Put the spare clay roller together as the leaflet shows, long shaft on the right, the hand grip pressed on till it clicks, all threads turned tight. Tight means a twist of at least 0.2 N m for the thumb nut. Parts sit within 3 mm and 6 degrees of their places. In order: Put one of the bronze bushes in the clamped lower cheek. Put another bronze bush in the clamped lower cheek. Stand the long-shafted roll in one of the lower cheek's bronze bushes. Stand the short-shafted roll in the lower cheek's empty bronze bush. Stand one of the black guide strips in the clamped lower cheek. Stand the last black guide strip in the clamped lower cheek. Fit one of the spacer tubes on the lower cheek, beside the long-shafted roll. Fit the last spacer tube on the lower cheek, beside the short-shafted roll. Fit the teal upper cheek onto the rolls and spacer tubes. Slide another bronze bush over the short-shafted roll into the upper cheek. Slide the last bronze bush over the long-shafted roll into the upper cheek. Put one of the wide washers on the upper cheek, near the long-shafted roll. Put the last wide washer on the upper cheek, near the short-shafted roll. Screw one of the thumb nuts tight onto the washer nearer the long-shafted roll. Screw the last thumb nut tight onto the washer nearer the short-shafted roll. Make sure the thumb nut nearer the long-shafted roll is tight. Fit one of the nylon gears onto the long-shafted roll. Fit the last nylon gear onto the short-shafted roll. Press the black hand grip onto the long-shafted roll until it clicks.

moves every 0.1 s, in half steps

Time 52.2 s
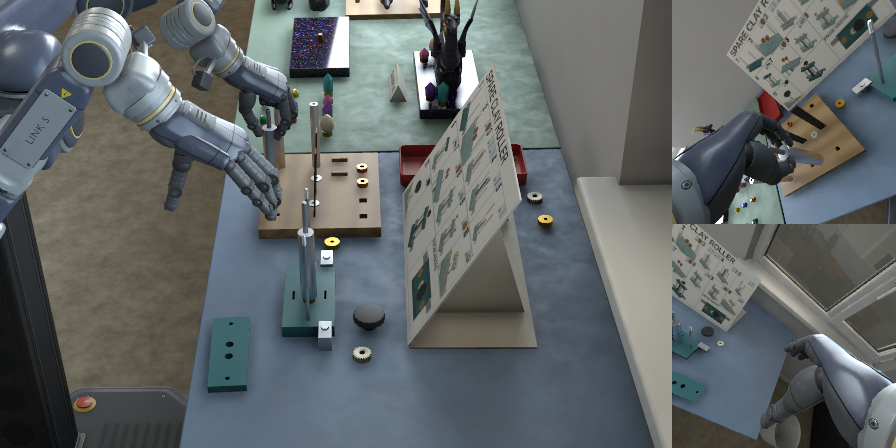C534 R462678522500600500600500499096t515488623i521606624m504606625r487607622l472604602e384683513 L464732660501599517400501500017t515469624i525438625m506438625r490459557l478459552e459668725

L498462401e533468389
L503464402e523486397
L509470403500502500500r499499499e516490403
L518474402500508500500e509492415
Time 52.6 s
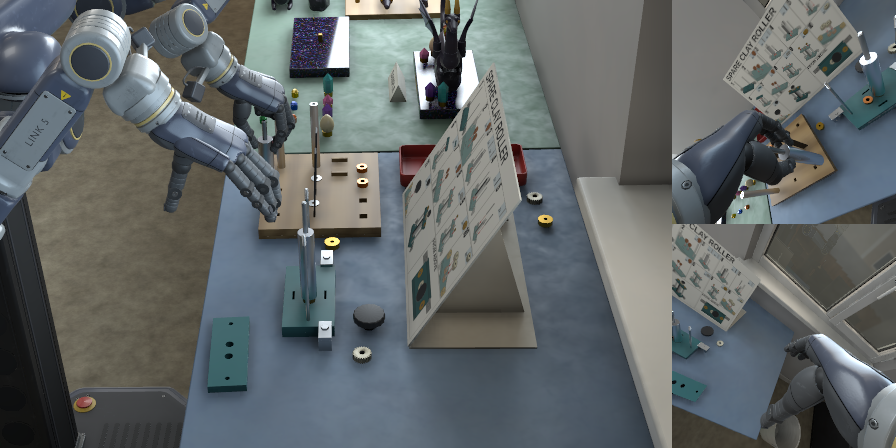C534 R462678522500600500600500499096t515488623i521606624m504606625r487607622l472604602e384683513 L465725637501598517400501501016t515469624i525438625m505438625r490458556l478458551e464663701

L525480403498514501500e503500425
L530490404497518499500e501506433
L536500405499522498500e501512441
L542512408499524498500e499520442
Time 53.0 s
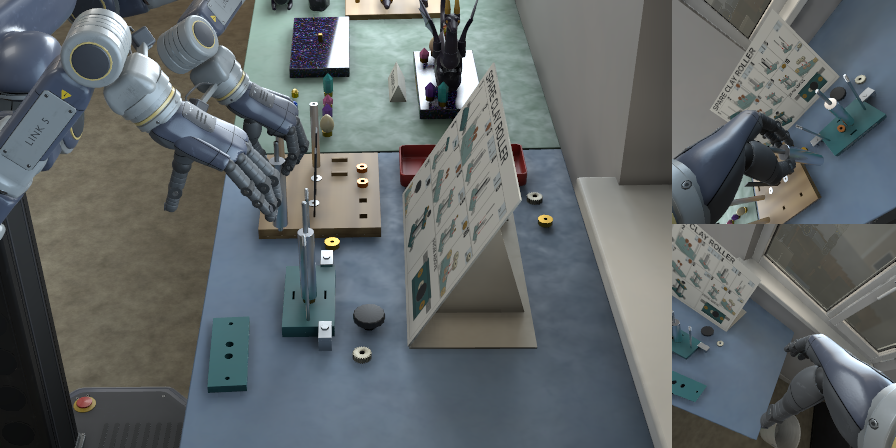C534 R462678522500600500600500499096t515488623i521606624m504606625r487607622l472604602e384683513 L472723615503599517401500514016t515469624i525438625m505438625r490458556l478458551e465664686

L546524415499522498500e501534448
L544530431499516498500e502540457
L535534453499510498500e500534465
L522532475e499524479
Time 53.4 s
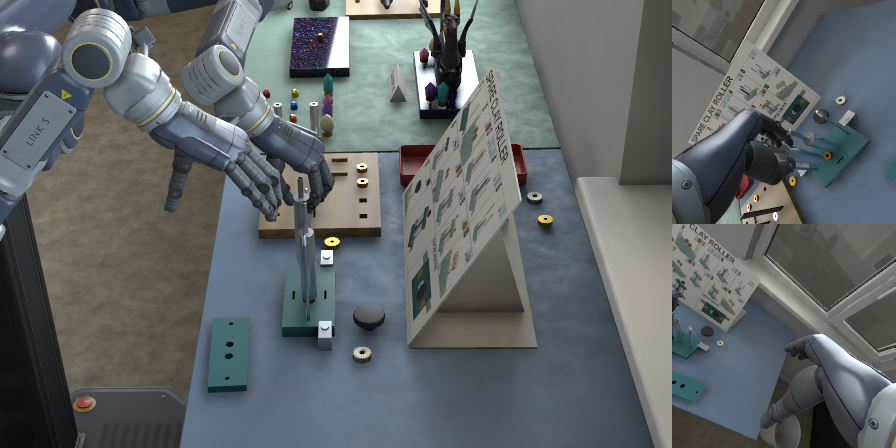C534 R462678522500600500600500499096t515488623i521606624m504606625r487607622l472604602e384682513 L481729599505598517403500525016t515469624i525438625m505438625r490458556l478458551e465671675

L509526492497502499500e501518494
L500516500
hold
hold
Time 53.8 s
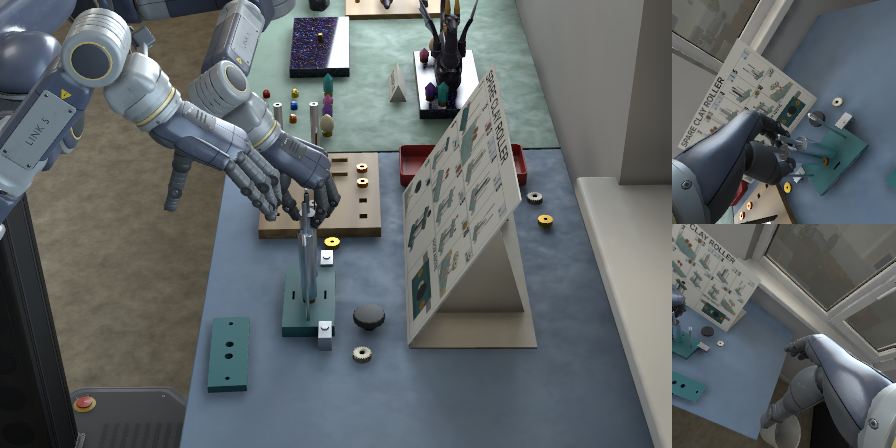C534 R462678522500600500600500499096t515488623i521606624m504606625r487607622l472604602e384683513 L482733598505599516404501526016t515469624i525438625m505438625r490458556l478458551e465673675

hold
Li496515494m500512495r500499500
hold
hold
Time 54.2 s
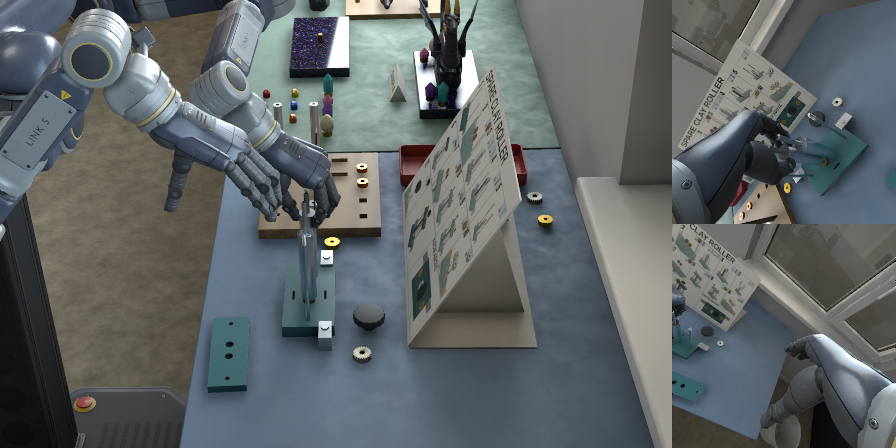C534 R462678522500600500600500499096t515488623i521606624m504606625r487607622l472604602e384683513 L482733597505599516404501526016t515469624i524438625m505438625r490457556l478458551e465673675

hold
L498498504
L495502508497500499500
L495504508494500499500
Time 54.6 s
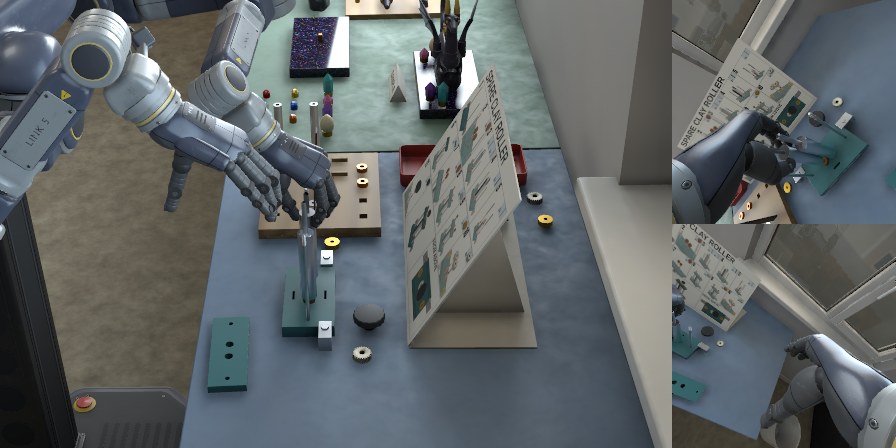C534 R462678522500600500600500499096t515488623i521606624m504606625r487607622l472604602e384683513 L482734598505599515404501526016t515469624i524438625m505438625r490457556l478458551e465673675

L496506505
L498506504
L498504501
L498504501
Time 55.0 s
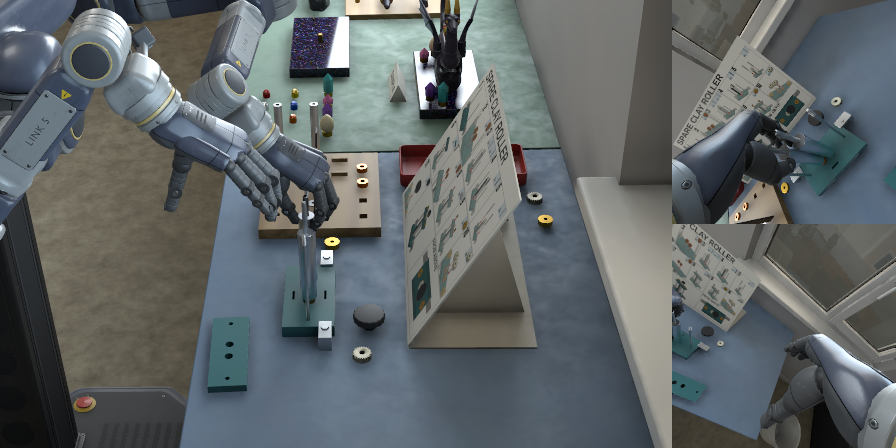C534 R462678522500600500600500499096t515488623i521606624m504606625r487607622l472604602e384683513 L482736598506599514404502526016t515469624i524438625m505438625r490457556l478458551e465675676

L497506502
L498508504
L498508504
L498504501
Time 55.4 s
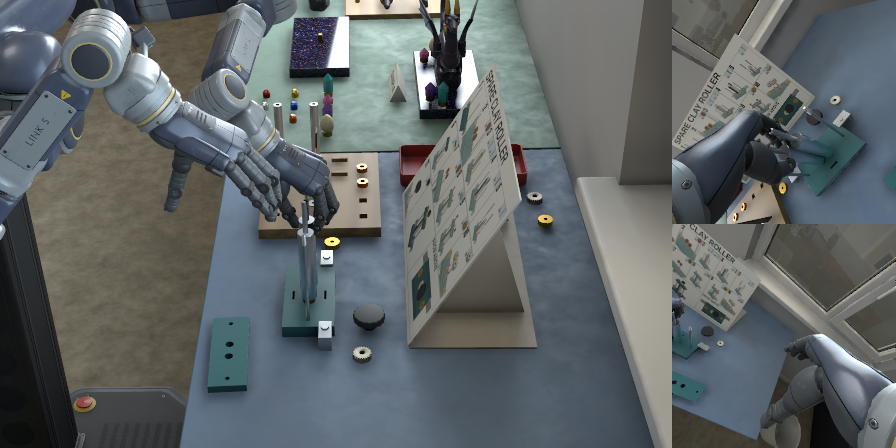C534 R462678522500600500600500499096t515488623i521606624m504606625r487607622l472604602e384683513 L482738598506599514404502526016t515469624i524438625m505438625r490457556l478458551e465676676

L498500501
hold
hold
L497500502t501486496i499508498m500506498
Lt500499500i500501500m500501500
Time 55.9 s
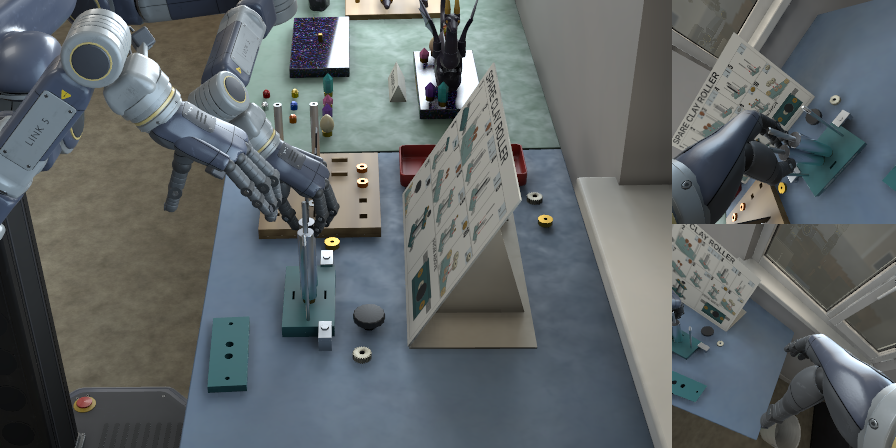C534 R462678522500600500600500499096t515488623i521606624m504606625r487607622l472604602e384683513 L482738598506599514404502526017t515470624i524437626m505438625r490457556l478458551e465676676

Lt500502500i500499500m500499500
Lt500502500i500497500m500497500
L499500503t500503500i499496500m500496500
Lt500505500i500493500m500493500r500501502l500501501
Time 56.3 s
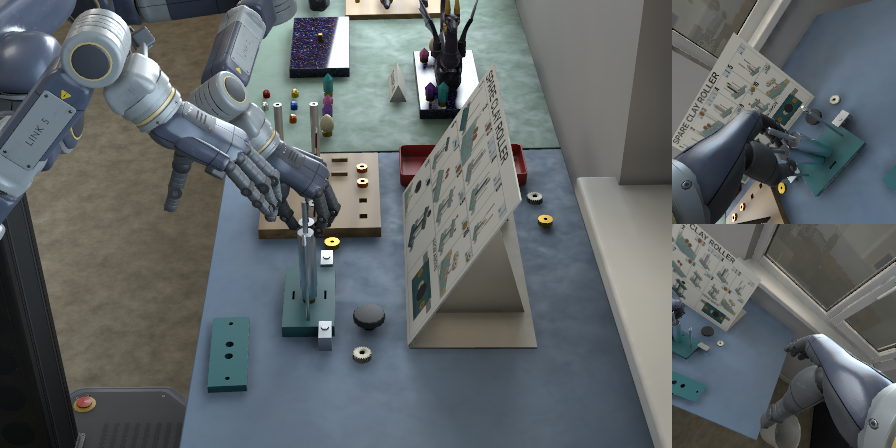C534 R462678522500600500600500499096t515488623i521606624m504606625r487607622l472604602e384683513 L482738598506599514404502526025t515473624i524434626m505434625r490457556l478458551e465676676

Li500495500r500500504l501503503
Lm501497500r500501504l501502505
L498496501t500501500l501501503
L497488502r500503504l500500502
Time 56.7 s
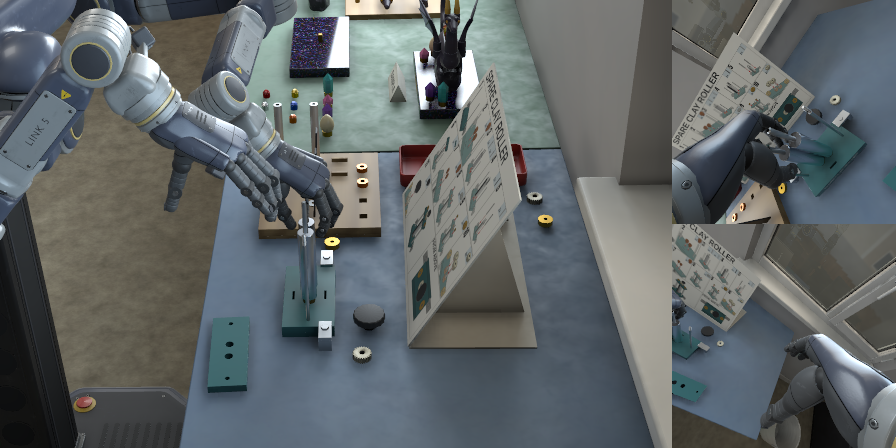C534 R462678522500600500600500499096t515488623i521606624m504606625r487607622l472604602e384683513 L482738598506599514404502526032t515477624i524429626m506430625r490458561l479461555e465676676

L497476502r500502505l500499503
L499466503e497478499
L499460503l500500503
L499450503r500500501
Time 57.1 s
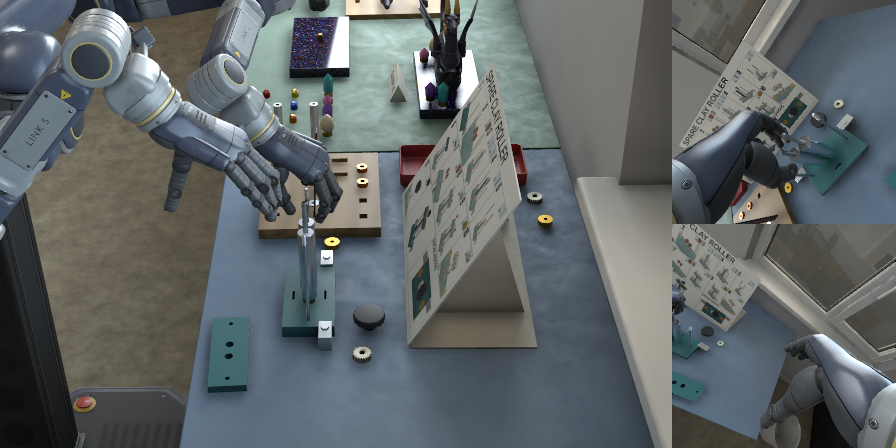C534 R462678522500600500600500499096t515488623i521606624m504606625r487607622l472604602e384683513 L482730598506599514404502526033t515477624i524429626m506430625r490460565l478461559e465672677

L500444504
L499454503l501500501
L496474500
L496488500
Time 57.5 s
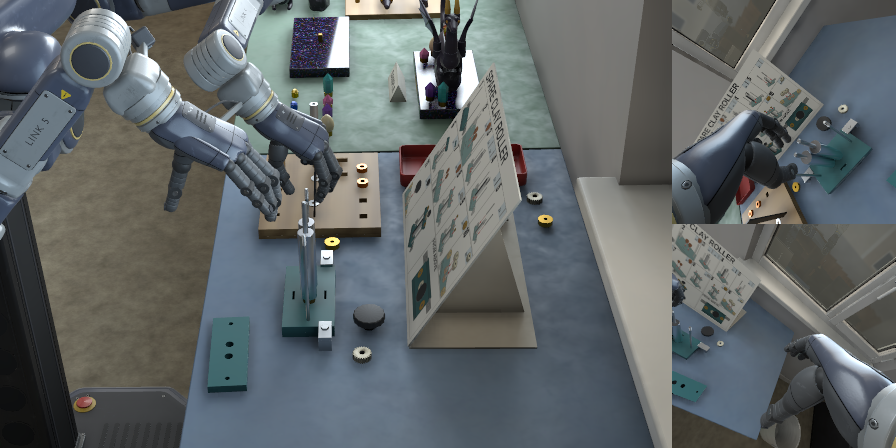C534 R462678522500600500600500499096t515488623i521606624m504606625r487607622l472604602e384683513 L482722598506599514404502526033t515477624i524429626m506430625r490460566l479461560e465669677

L496496500
hold
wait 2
Lt500503501i499495501m500504498
Lt500514502i497483502m499517486
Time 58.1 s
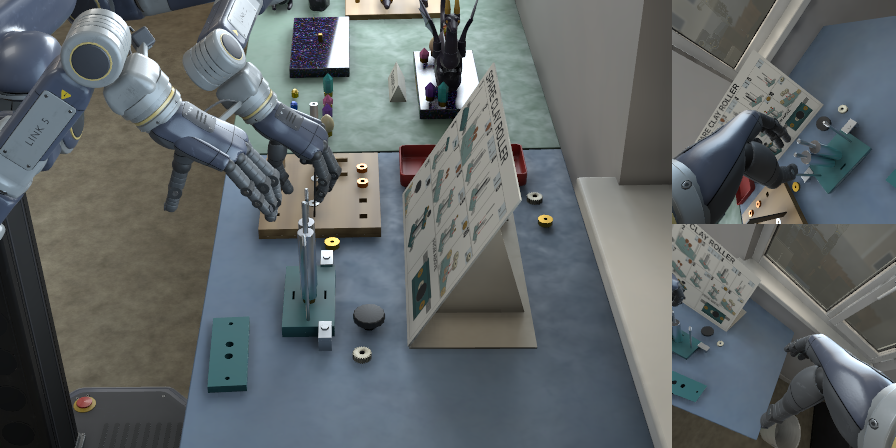C534 R462678522500600500600500499096t515488623i521606624m504606625r487607622l472604602e384683513 L482722598506599514404502526035t515479625i523426627m506433624r490460566l479461560e464668677

Lt500526501i494473500m499523470
Lt500529498i493473497m500520457
Lt501521497i495483496
hold
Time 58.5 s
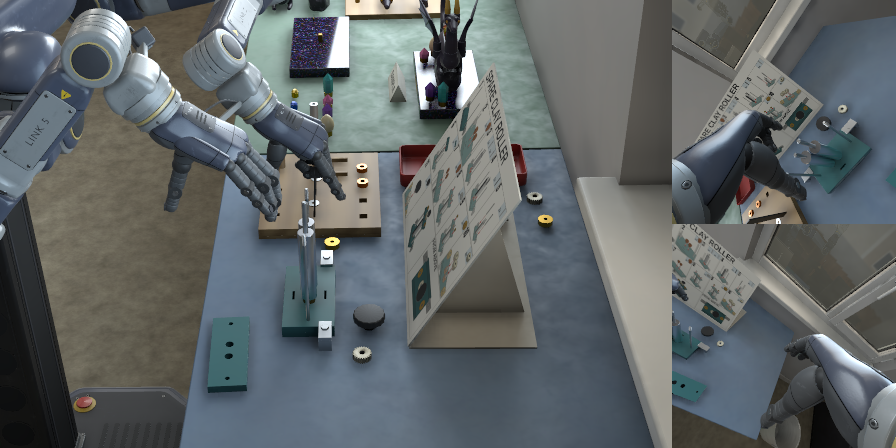C534 R462678522500600500600500499096t515488623i521606624m504606625r487607622l472604602e384683513 L482722598506599514404502526069t515510624i516396624m506457579r490460566l479461560e464668677

Lt500504499i499497499m500501494
Lm500500496
L498498504t499496501i499509501
L497498511498504501500t500488502i500512502e501494513
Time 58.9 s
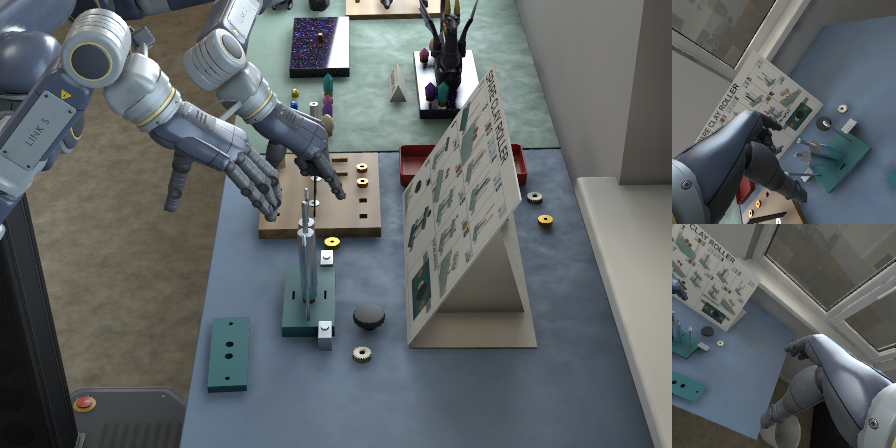C534 R462678522500600500600500499096t515488623i521606624m504606625r487607622l472604602e384683513 L482722599505599514404502527066t515509624i515401625m506457575r490460566l479461560e465668677

L497500523498510504500t500488501i500512501
L500504538496518505500t500488500i500513500
L500506547494524509500t500491500i500512500
L501508551494530509500t500489500i500511500
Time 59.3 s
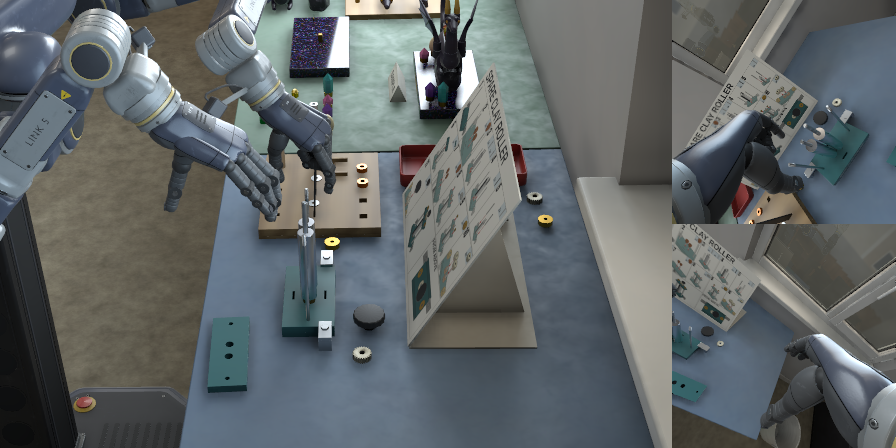C534 R462678522500600500600500499096t515488623i521606624m504606625r487607622l472604602e384683513 L482723606502600510409498541043t515494625i515417625m506457575r490460566l479461560e466669689

L500508549494532509500t500489500i500512500e500514584
L498508546493532511500t500490500i500512500
L498508543493532511500t500491500i500505500
L502508541492532510500t500491500i500505500
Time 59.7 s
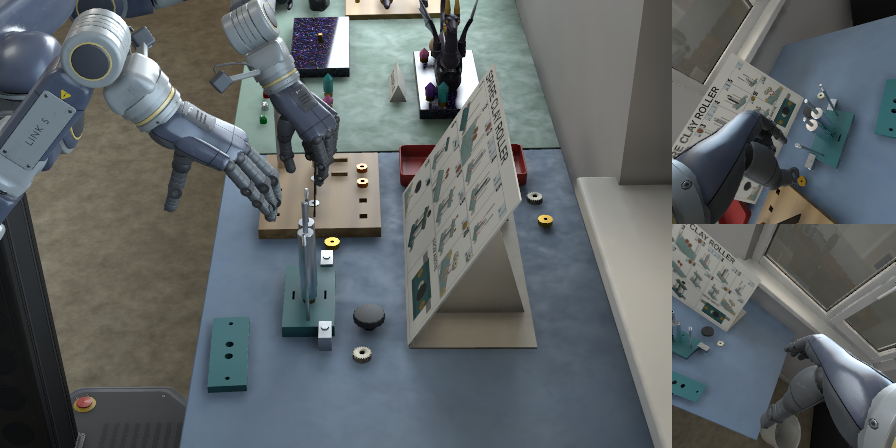C534 R462678522500600500600500499096t515488623i521606624m504606625r487607622l472604602e384683513 L482725616497600505422494562025t515482625i515427626m506457574r490460566l479461560e466674708

L502506541492532510500t500500499i500504499
L502506541495532510500t501492498i501515497m500500498r500499498l500500498
L502506538494534509500t500498500i500502500m500499500r500499500l500501500e482528551
L502508538492534510500t501488498i501508498m500499499r500500499l500500499
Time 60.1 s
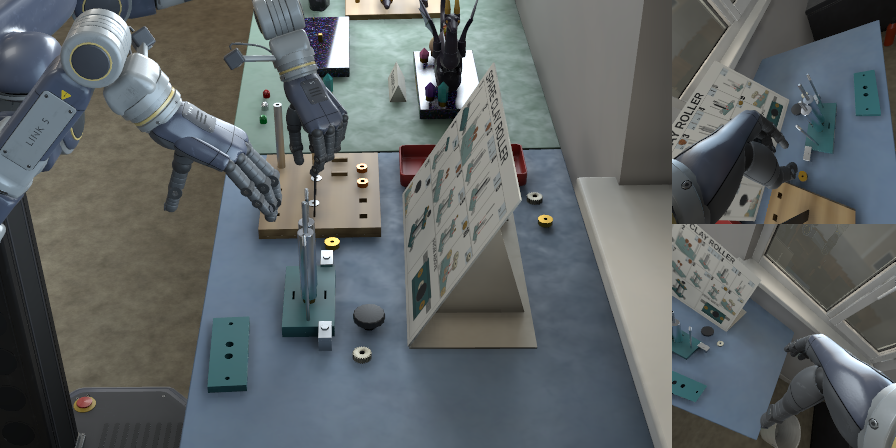C534 R462678522500600500600500499096t515488623i521606624m504606625r487607622l472604602e384683513 L483727624490599501441493580015t515476624i516435625m506457574r490459565l479461559e462681721

L503506540492532510500t500500501i499494501m500500501r500500501l500500501
L503506540495532510500m500500501
L503506540495532510500t499504501r500500501
L503504540492534510500
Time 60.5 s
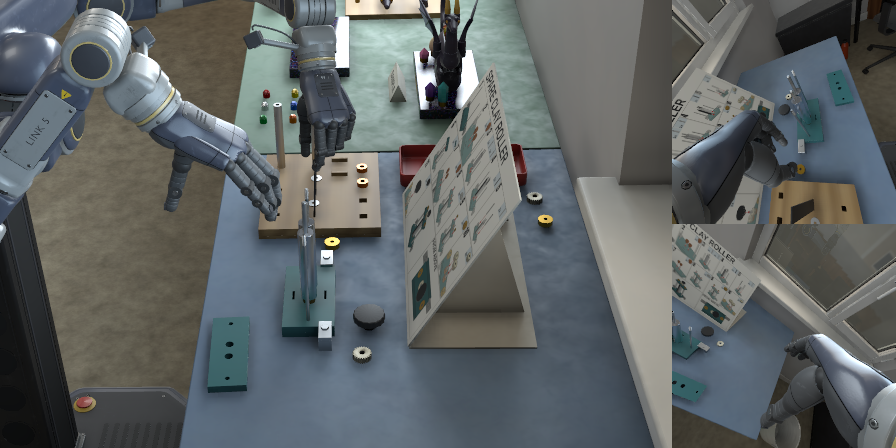C534 R462678522500600500600500499096t515488623i521606624m504606625r487607622l472604602e384683513 L484728633482598499462494592017t515476624i515431625m506456574r490460566l478461560e458690729

L502504541492534510500e488528515
L503504543494532509500
L504502545494532509500
L503502547495534510500
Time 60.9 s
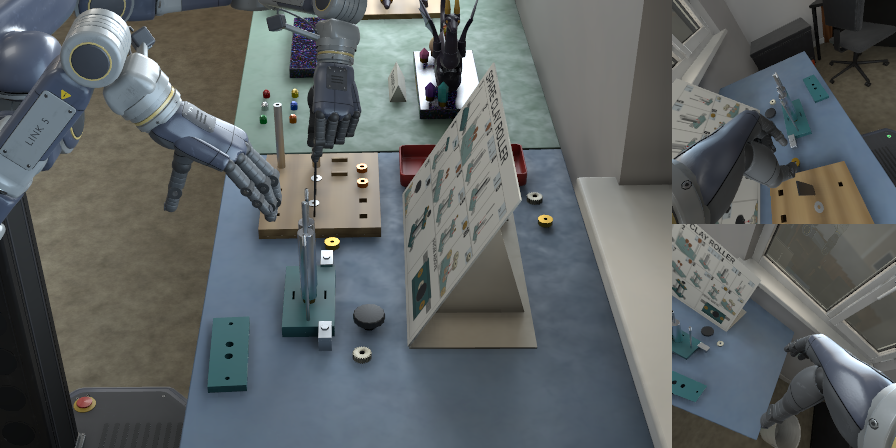C534 R462678522500600500600500499096t515488623i521606624m504606625r487607622l472604602e384683513 L485729642475597499487497599017t515476624i515431625m506456574r490460566l478461560e456696732

L503500550494532509500
L500500547494528509500
L500500542495522508500
L500508526498514504500e500500500
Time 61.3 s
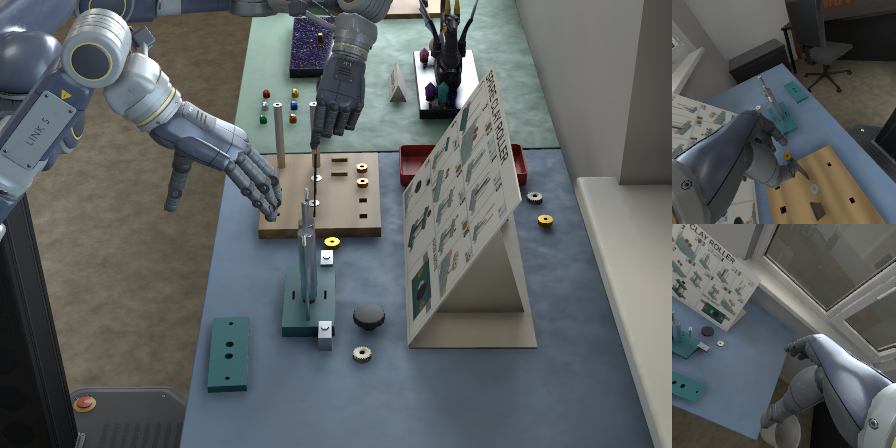C534 R462678522500600500600500499096t515488623i521606624m504606625r487607622l472604602e384683513 L485730651469595500506502600017t515476624i515431625m506456574r490460566l478461560e455699732

L498514513
L498510504
hold
L498500501
hold
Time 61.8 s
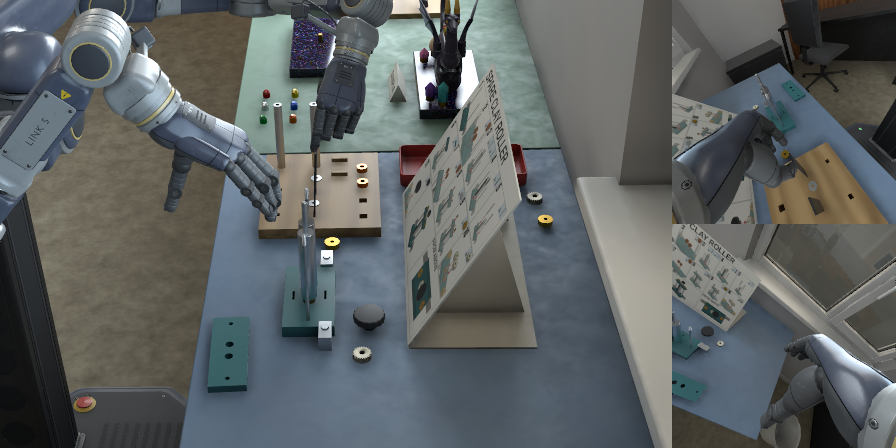C534 R462678522500600500600500499096t515488623i521606624m504606625r487607622l472604602e384683513 L485732652469595501507501600017t515476624i515431625m506456574r490460566l478461560e455699732

hold
L499506503500496500500
L499512503500492500500
L498520504500490500500
L498524504500490500500t500495500i500503500
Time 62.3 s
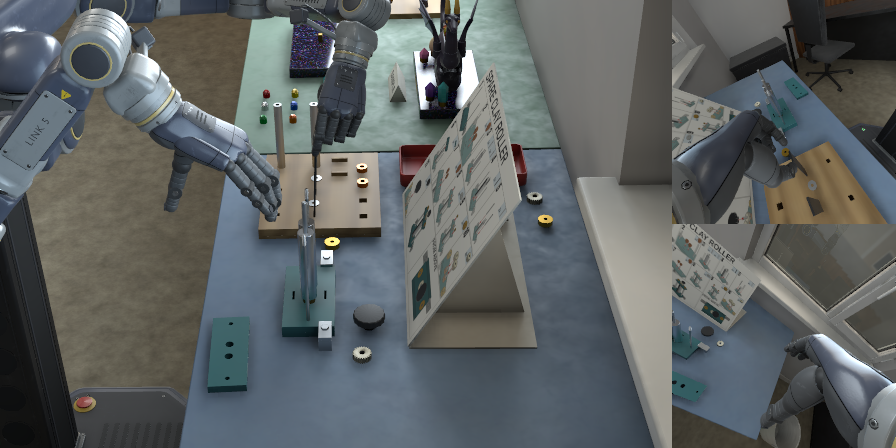C534 R462678522500600500600500499096t515488623i521606624m504606625r487607622l472604602e384683513 L485734652469595500502501600017t515476624i515431625m506456574r490460566l478461560e453701733

L498522504i500504500
L497516502t500495500
Lt500496500i500504500
L498502501t500496500i500504500
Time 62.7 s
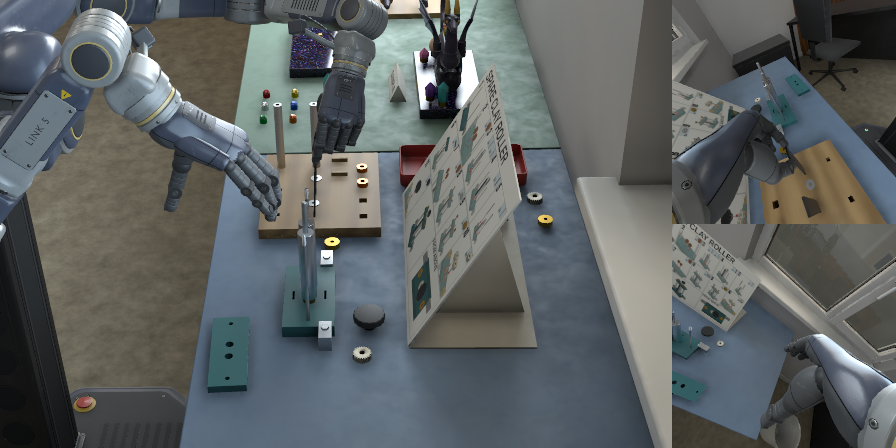C534 R462678522500600500600500499096t515488623i521606624m504606625r487607622l472604602e384683513 L485738652468595499500501600009t515470624i515435625m506456574r490460566l478461560e452703734

L498500501501498497500t500496500i500504500
Lt500498499i500502499
L498500504500500500500t501492497i501508497m500500498r500500498l501500498
Lt501485495i502514495m500500497r500500497
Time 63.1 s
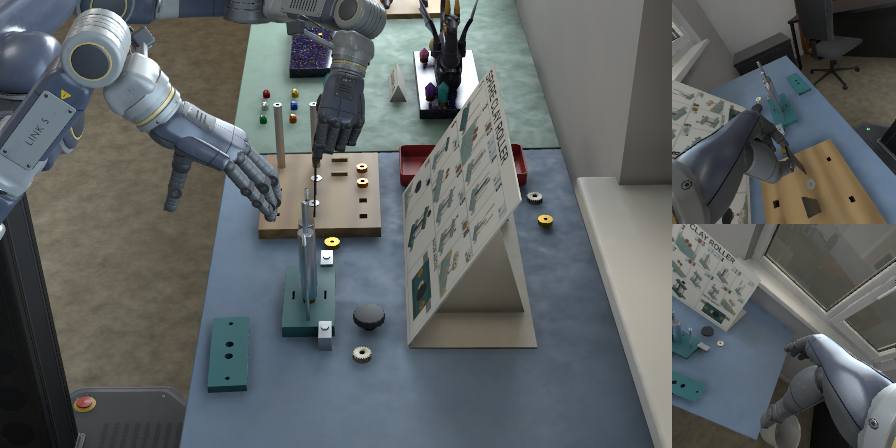C534 R462678522500600500600500499096t515488623i521606624m504606625r487607622l472604602e384683513 L485738652469595499499501600007t515469624i515437625m506456574r490460566l479461559e452703734

Lt501484495i502515495m500500497r500500497l501500497
L494498501501500497500m500500497r500500497
L489496502500500493500m500500497r500500497l501500497
L489494502m500500497r500500497
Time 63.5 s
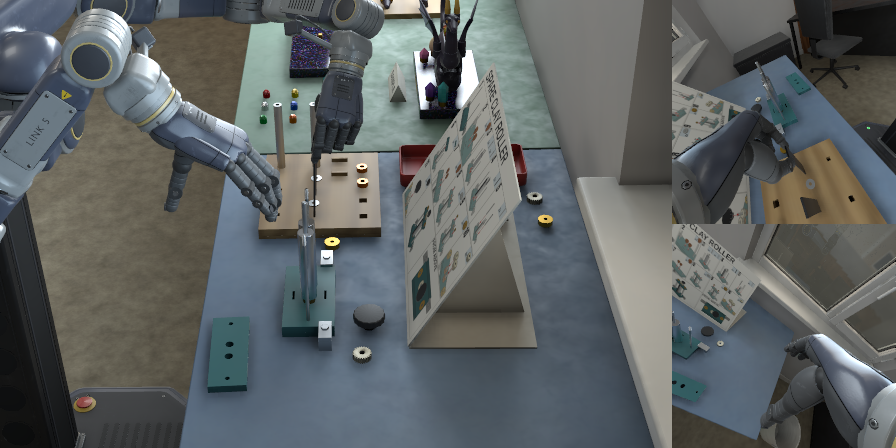C534 R462678522500600500600500499096t515488623i521606624m504606625r487607622l472604602e384683513 L484738652471596499499501600006t515468624i515438625m506456570r490460562l479461556e451704735

L491494501500500496500m500500497r500500497l500500498
L496490500m500500497r500499497l500500498
L498482501
L498476501m500500497r500499498l500499498e506482499
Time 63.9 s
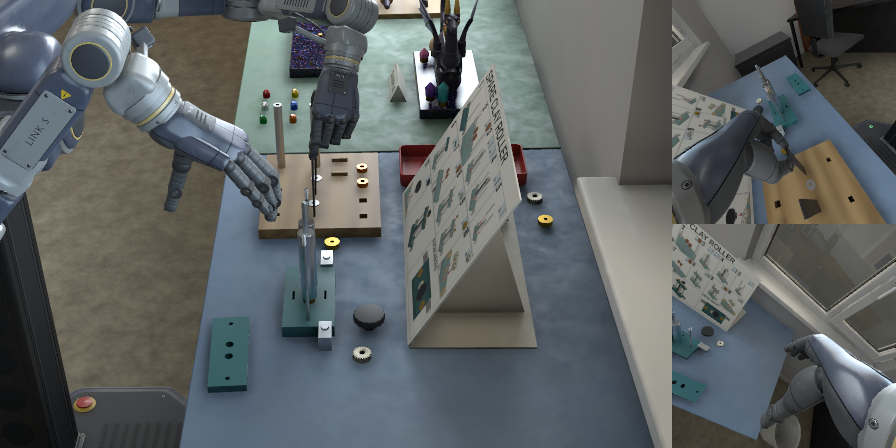C534 R462678522500600500600500499096t515488623i521606624m504606625r487607622l472604602e384683513 L484736652473596499499501600006t515468624i515438625m506456567r490459558l479461553e451703736

L498474501e504480502
L498470497m500500497r500499498
L501468486
L509474461m500499499r499499499l500499499
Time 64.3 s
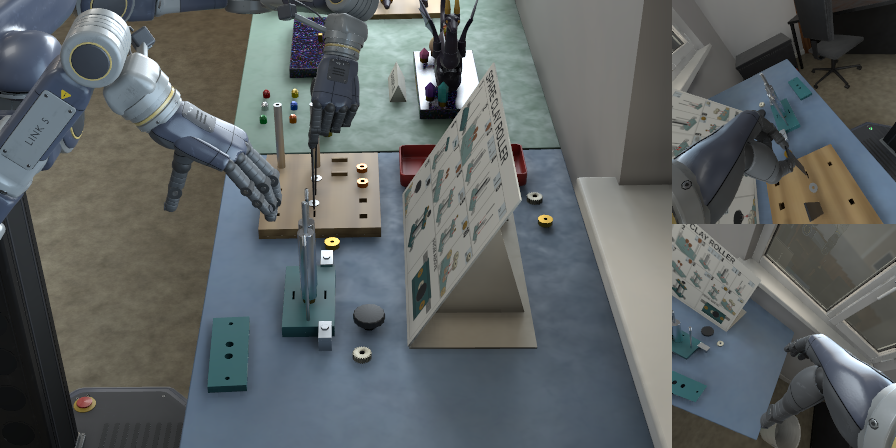C534 R462678522500600500600500499096t515488623i521606624m504606625r487607622l472604602e384683513 L484730650473596499499501600006t515468624i515438625m506456563r490458556l479460552e453699735

L516484438
L521488419e540480435
L521490408e542476423
L519492404e536484417
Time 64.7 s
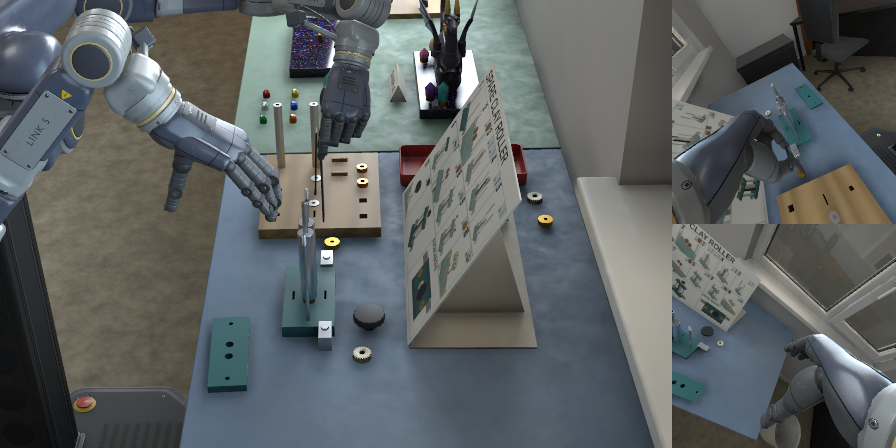C534 R462678522500600500600500499096t515488623i521606624m504606625r487607622l472604602e384683513 L488727633473596500500500600006t515468624i515438625m506455563r490458556l478459551e461694721

L516492403e529488414
L511496404499500498500e524486413
L506502403e517488412
L498508405e510492414
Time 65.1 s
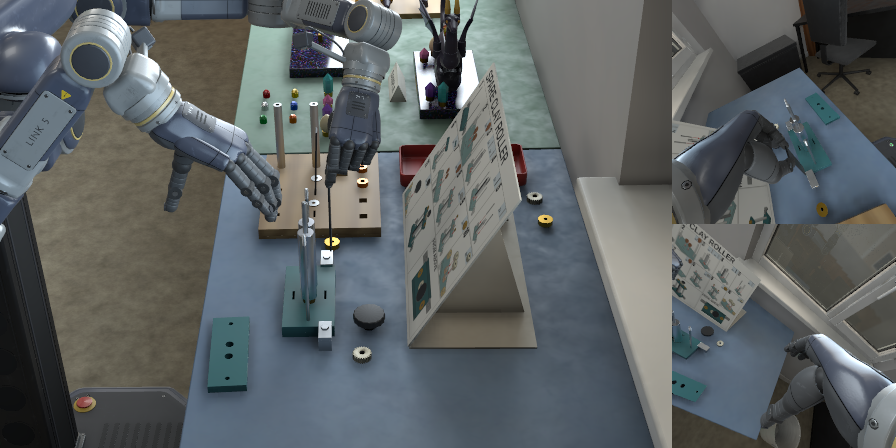C534 R462678522500600500600500499096t515488623i521606624m504606625r487607622l472604602e384683513 L491726611473596500500500600006t515468624i515438625m506455563r490458556l478459551e467691701

L492514411e503500421
L488518430e498506440
L486520455e498506462
L492520479
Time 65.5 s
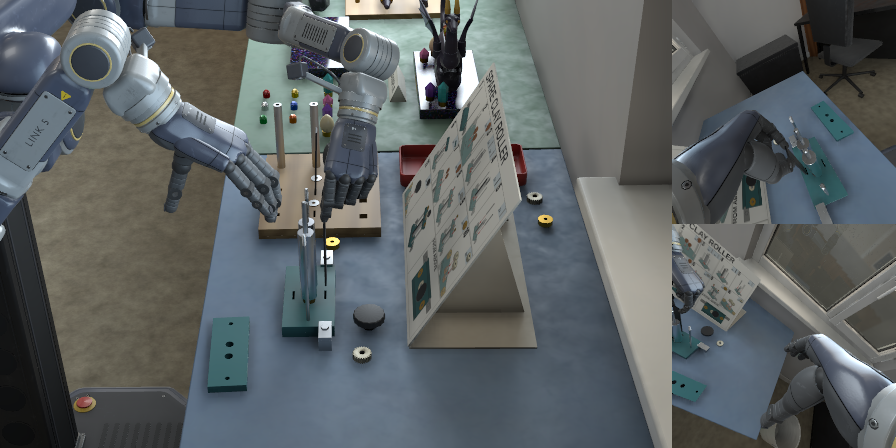C534 R462678522500600500600500499096t515488623i521606624m504606625r487607622l472604602e384683513 L489730595473596500500500600006t515468624i515438625m506455563r490458556l478459551e467692688

L495518496
L498510504
L498502504499500498500
hold
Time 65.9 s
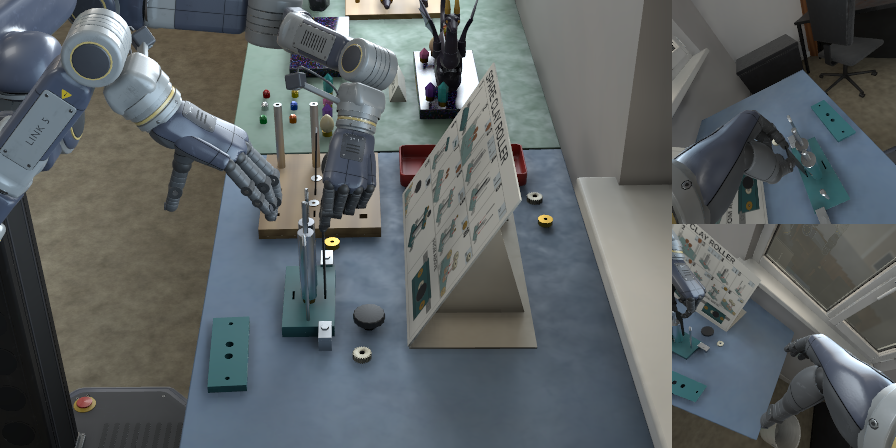C534 R462678522500600500600500499096t515488623i521606624m504606625r487607622l472604602e384683513 L489733594474596499500501600006t515468624i515438625m506455563r490458556l478459551e467693687

L498498501
hold
hold
hold
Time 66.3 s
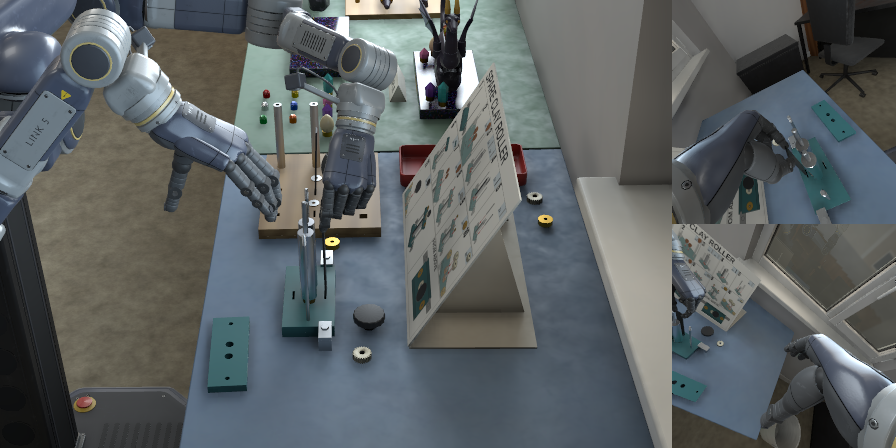C534 R462678522500600500600500499096t515488623i521606624m504606625r487607622l472604602e384683513 L489733594474596499500501600006t515468624i515438625m506455563r490458556l478459551e467693687

L497502507
L496506509499498498500
hold
hold
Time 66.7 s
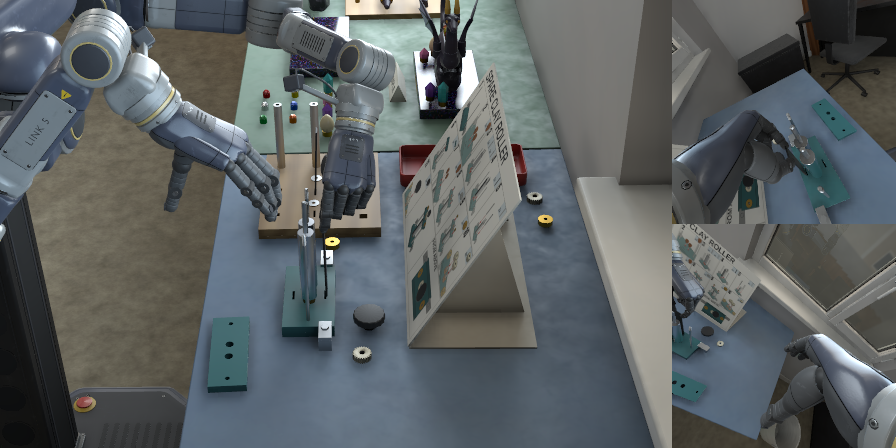C534 R462678522500600500600500499096t515488623i521606624m504606625r487607622l472604602e384683513 L489734595474597498499501600006t515468624i515438625m506455563r490458556l478459551e467694689

hold
hold
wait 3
L498500504501500502500
hold
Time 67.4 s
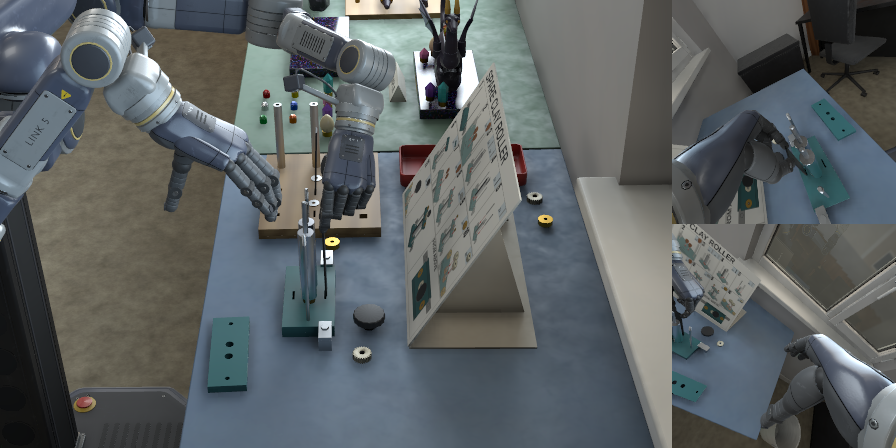C534 R462678522500600500600500499096t515488623i521606624m504606625r487607622l472604602e384683513 L489734595474596499499501600006t515468624i515438625m506455563r490458556l478459551e467694689

L497498502
hold
hold
Lt502484495r500499500l500499500
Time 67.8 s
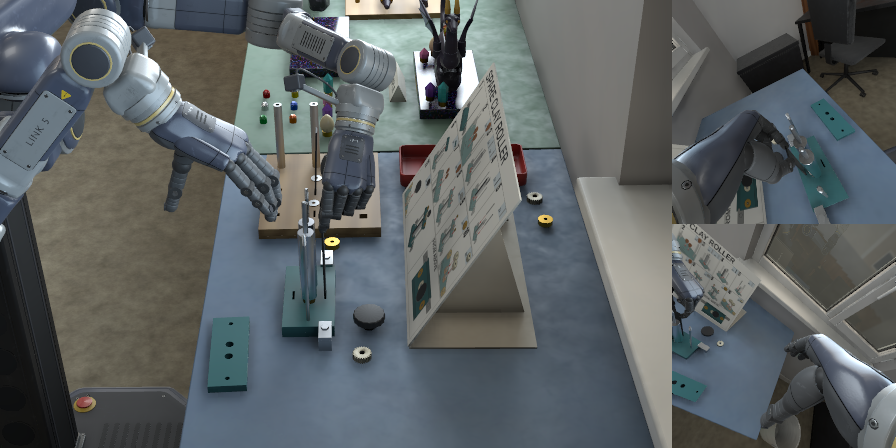C534 R462678522500600500600500499096t515488623i521606624m504606625r487607622l472604602e384683513 L489734595473596499499501600006t515468624i515438625m506455563r490458556l478459551e467694688

hold
hold
hold
L498500501
L499502498
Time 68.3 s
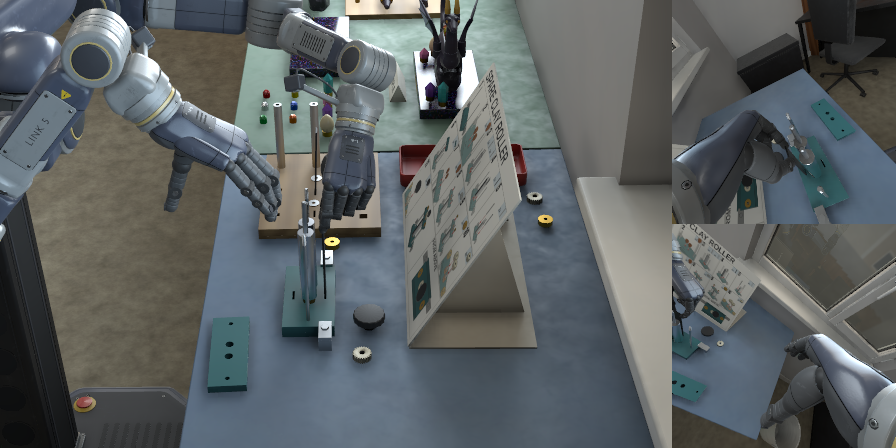C534 R462678522500600500600500499096t515488623i521606624m504606625r487607622l472604602e384683513 L489734595474596499499501600006t515467624i515438625m506455563r490457556l478458551e467694688

L499504498498502501500
L498506501
L498506501500500500500
L499506503
L498506504
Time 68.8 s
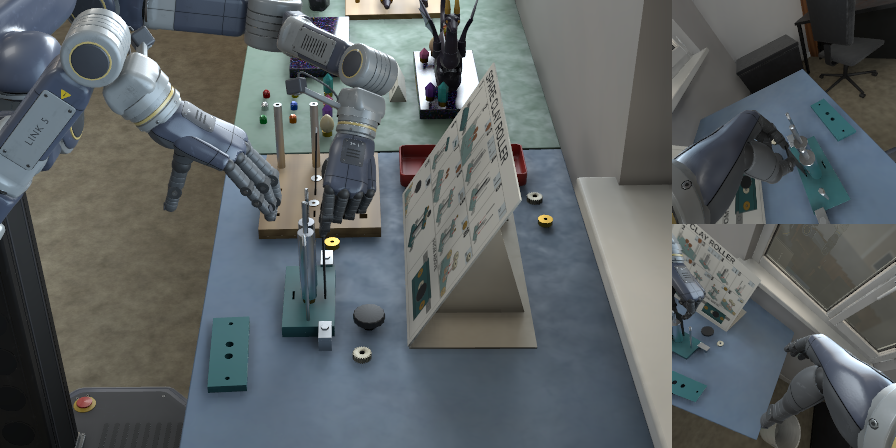C534 R461678522500600500600500499096t515488623i521606624m504606625r487607622l472604602e384683513 L489735594473596499499501600006t515467624i515438625m506455563r490457556l478458551e467695687

hold
L498500501500500500500
hold
hold
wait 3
